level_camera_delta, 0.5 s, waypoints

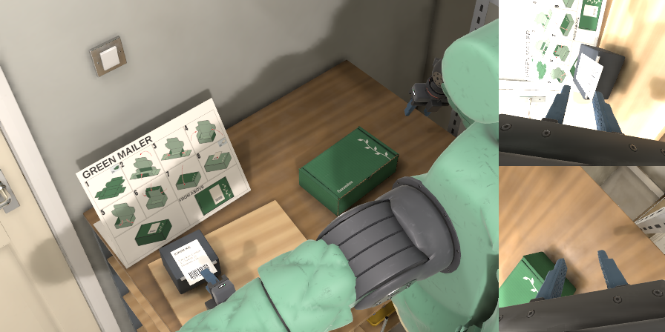R 394 1383 1386, -24 93 29, 97 21 13, 50. L -189 1372 837, -49 34 80, 18 94 -30, 36. Base. Camera 1515, -5 75 66, 100 7 0

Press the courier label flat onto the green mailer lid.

R500500500 L491524517501501500500 B500500500
